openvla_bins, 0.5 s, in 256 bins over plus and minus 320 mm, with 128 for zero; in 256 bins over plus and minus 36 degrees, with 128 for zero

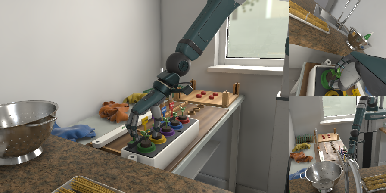R 3 117 725, 3 97 23, -96 9 -28, 40, tips 15 19 125, 21 74 125, 4 74 125. Base. Camera 427, -4 -97 -26

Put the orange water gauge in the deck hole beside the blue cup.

129 98 143 141 121 137 73 128 131 128 128 126 128 128 126 128 128 128 128
